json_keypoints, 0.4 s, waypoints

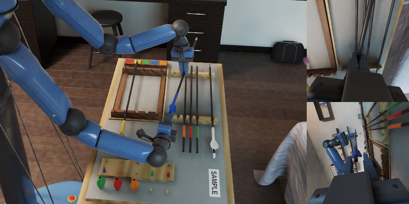R 596 -18 173, 15 99 -4, 0 -4 -100, 28. L 646 323 174, 15 -3 -99, 98 -16 15, 8. Base. Camera 626 -1285 1229, -6 79 -61, 100 9 1
{"right": {"points": [578.3, -136.7, 177.1, 596.3, -17.3, 196.7, 596.4, -19.1, 148.9]}, "left": {"points": [627.8, 326.3, 293.1, 659.2, 321.1, 176.5, 631.9, 325.5, 172.3]}, "base": [0.0, 0.0, 0.000]}

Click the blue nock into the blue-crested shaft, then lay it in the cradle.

{"right": {"points": [507.6, -181.8, 200.2, 520.4, -66.2, 162.3, 519.4, -89.6, 120.6]}, "left": {"points": [627.5, 326.4, 293.3, 655.0, 321.9, 176.1, 635.5, 325.0, 173.1]}, "base": [-0.1, 0.0, 0.000]}
